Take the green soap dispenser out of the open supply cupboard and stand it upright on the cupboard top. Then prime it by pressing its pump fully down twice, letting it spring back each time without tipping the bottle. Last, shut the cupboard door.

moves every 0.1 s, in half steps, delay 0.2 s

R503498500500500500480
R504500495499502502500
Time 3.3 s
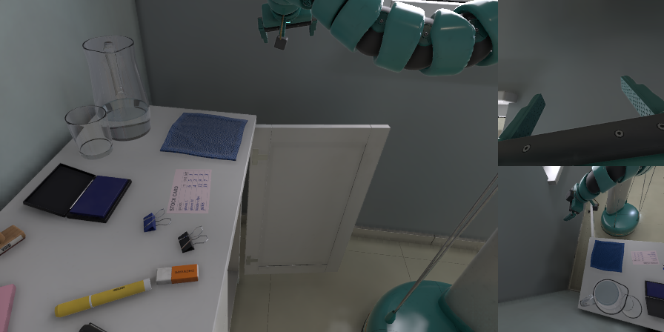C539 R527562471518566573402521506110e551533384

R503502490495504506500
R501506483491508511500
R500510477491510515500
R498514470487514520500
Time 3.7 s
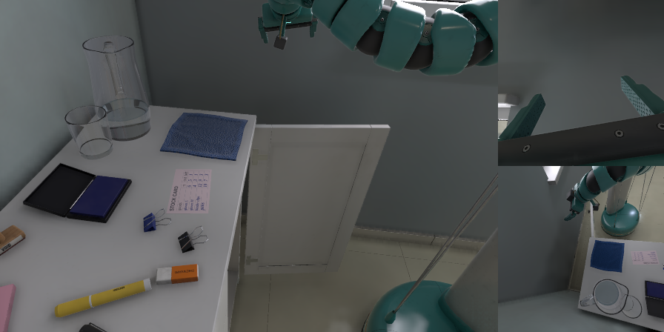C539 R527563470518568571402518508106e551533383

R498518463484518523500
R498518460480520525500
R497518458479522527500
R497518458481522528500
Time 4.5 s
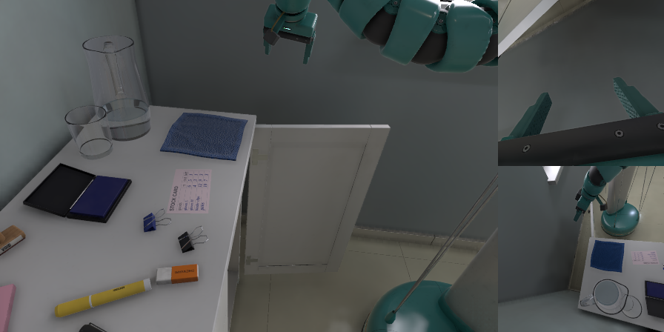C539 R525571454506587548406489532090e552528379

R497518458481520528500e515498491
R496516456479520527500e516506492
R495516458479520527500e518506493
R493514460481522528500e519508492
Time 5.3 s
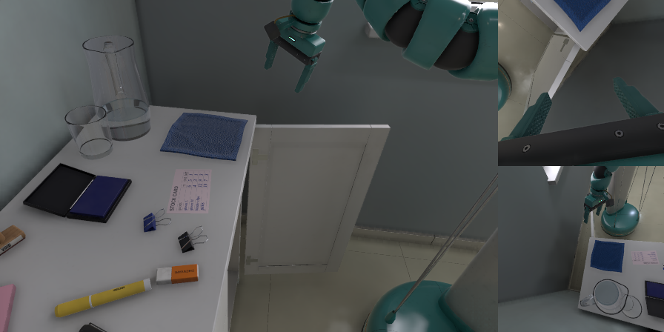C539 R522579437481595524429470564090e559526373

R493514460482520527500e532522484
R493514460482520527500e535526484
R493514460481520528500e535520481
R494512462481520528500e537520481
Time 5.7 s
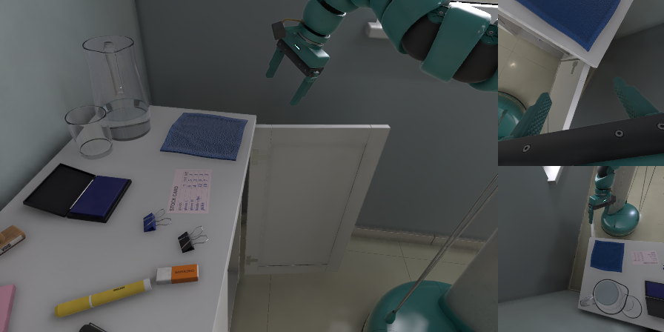C539 R520582428465593515446467578090e565530370

R495514461480520525500e540528481
R493512460480520525500e544532479
R493514460481520528500e547532475
R493512460481520528500e550532475
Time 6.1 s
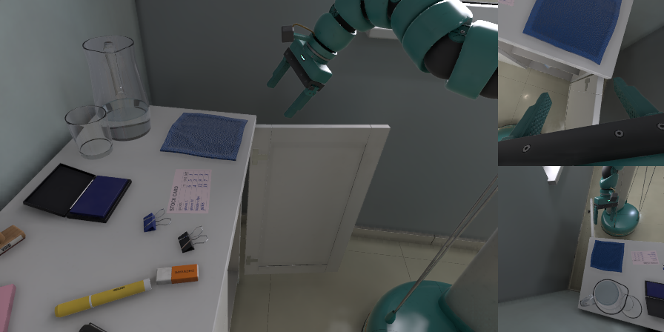C539 R518585420449586508465470589090e573535365

R494510462481520528500e550532475
R495512461481520528500e544524469
R493510464481520528500e543522467
R495512461482520527500e547528468
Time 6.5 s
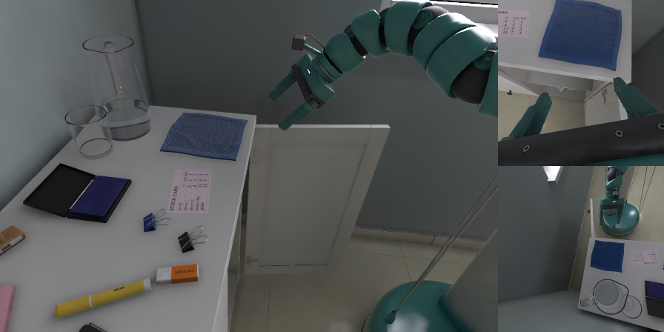C539 R517588412434575506484479596090e584541360

R495510464482520527500e547528468
R498510466483520525500e536518467
R498506473486516522500
R497504480489512517500
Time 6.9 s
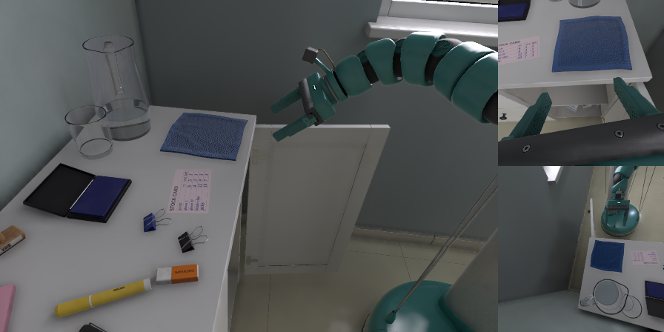C539 R515591404422562507501491600090e593546353

R499504484490508513500e517512488
R500502490494506508500
hold
hold
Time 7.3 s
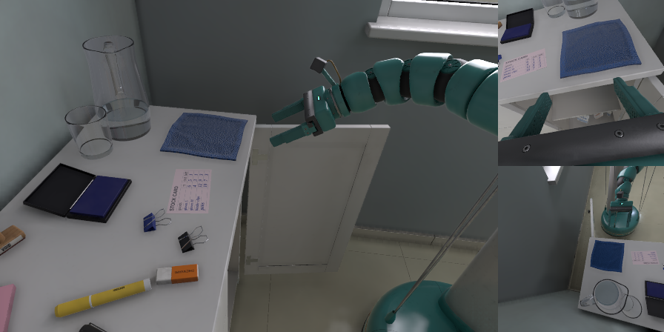C539 R515592400416554509510500599090e598548348

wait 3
R501496498
R502496497
hold
hold
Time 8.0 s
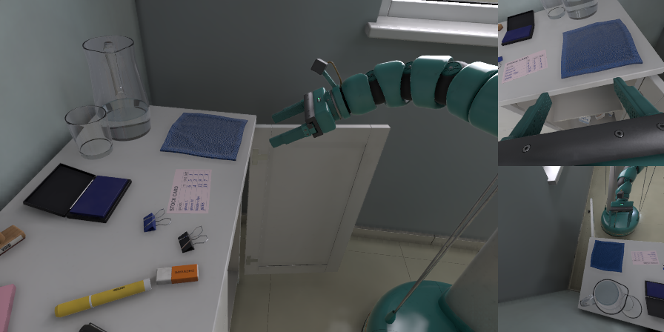C539 R515592400416553509511500599090e598549348

hold
R503500500
R503504500e502510501
R503512500e502518501
R501520498e500524500
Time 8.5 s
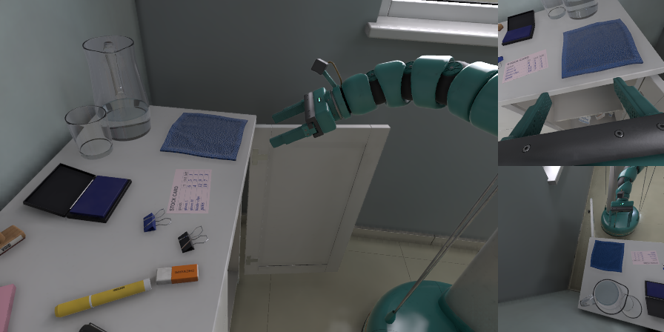C539 R515592400416553509511500599090e599549347

R501528498e499530502
R501534498e499536502
R502540501502500501500e499542502
R502546501e499546502
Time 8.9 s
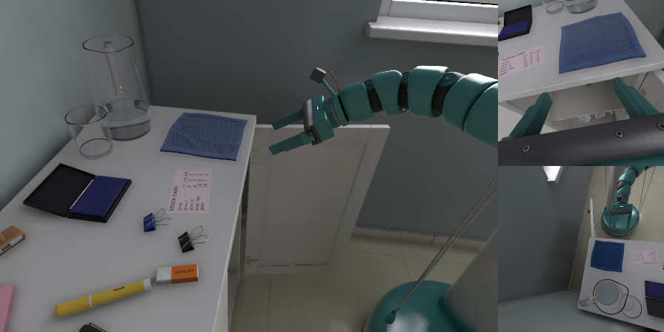C539 R515598400416553509511500599090e599553348

R503546500e500546503
R503540500e500542503
R503534500e499538502
R503534500e499538502
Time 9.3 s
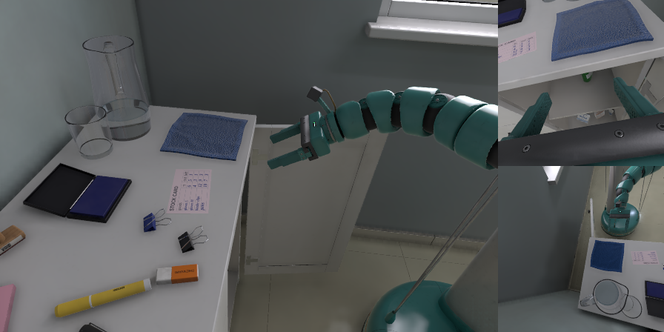C539 R515607400416553509511500599090e599563348

R503534500e499538502
R502536501e499540502
R502536501e497540500
R503538500e497542500
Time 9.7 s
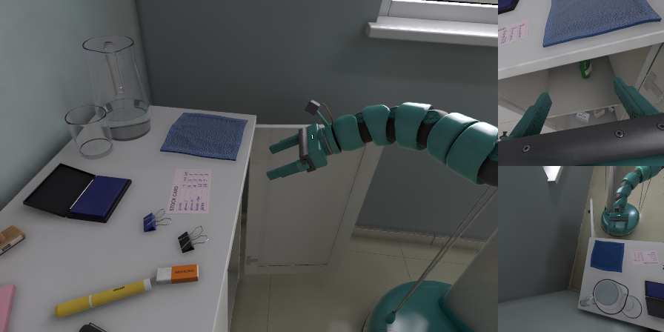C539 R515614400416553509511500599090e599570348

R501542498e499544502
R501542498e499542502
R503538500e499540502
R503536500e499540502
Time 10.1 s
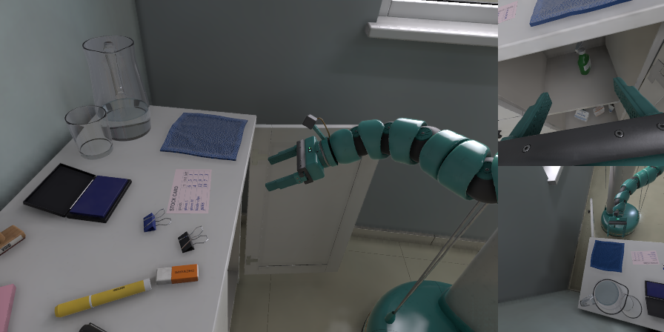C539 R515624400416553509511500599090e599579348

R501538498e499540502
R501536498e499538502
R502532501e499536502
R502532501e499538502
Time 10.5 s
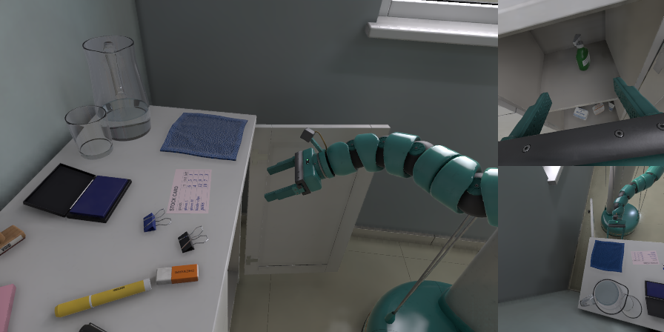C539 R515632400416553509511500599090e599588348

R501536498e499540502
R501536498e500538500
R503536500e499538502
R503532500e497536500
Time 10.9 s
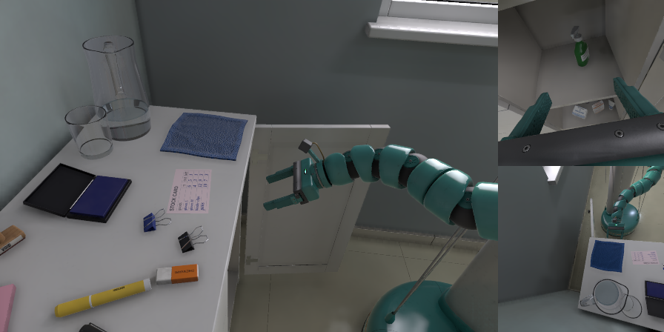C539 R515640400416553509511500599090e599595348

R501536498e499540502
R500536500e499538502
R502536501e499538502
R503534500e499538502
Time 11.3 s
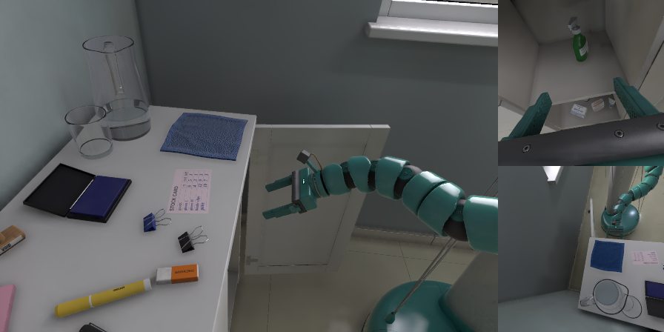C539 R515648400416553509511500599090e599603348

R501536498e499538502
R501532498e497534500
R502532501e497534500
R503536500e499538502
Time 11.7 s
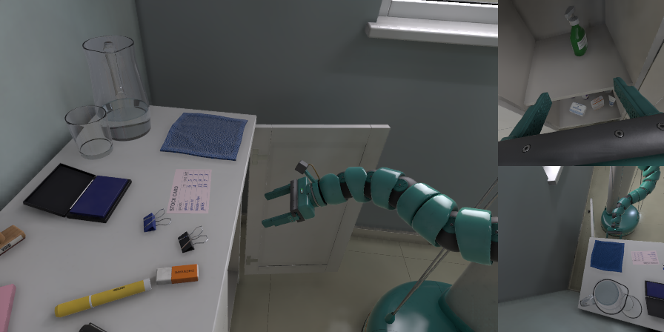C539 R515656400416553509511500599090e599611348

R501536498e499538502
R501532498e500536500
R500534500e499538502
R502536501e499538502
